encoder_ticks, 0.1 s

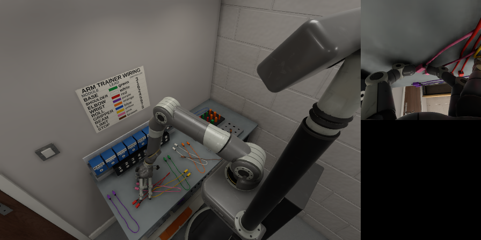R joints -18 67 0 99 -82 -31 -44, 559 294 7, 7 50 -86, -96 27 8, 24, tips 0 -24 156, 30 124 157, 0 23 160, -30 125 157. Torso joints 965. Base. Camera -52 457 1084, 55 -50 -67, -68 -73 -2
1848,2808,2053,3175,1112,1695,1548,24,0,-24,156,30,124,157,0,23,160,-30,125,157,965,0,0,2048

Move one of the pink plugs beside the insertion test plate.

1848,2815,2053,3172,1110,1695,1554,25,0,-25,158,30,125,157,0,24,160,-30,125,157,964,0,0,2048
